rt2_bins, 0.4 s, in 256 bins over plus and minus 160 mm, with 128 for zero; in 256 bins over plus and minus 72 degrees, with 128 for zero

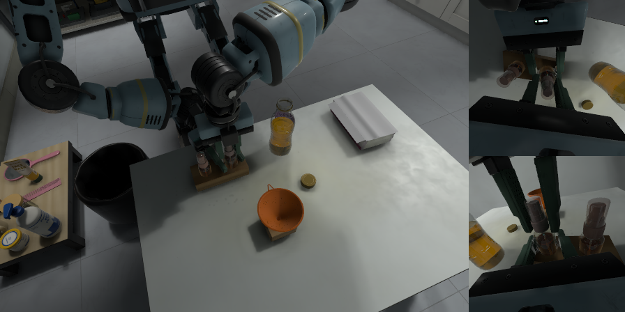R 525 -19 47, 95 24 -22, 25 -97 0, 42. L 519 -21 89, -1 0 -100, 5 100 0, 30. Base. Camera 862 -95 565, -56 14 -82, 35 93 -8

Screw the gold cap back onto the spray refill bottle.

0 128 128 128 128 128 128 120 128 128 128 128 128 128 121 128 128 128
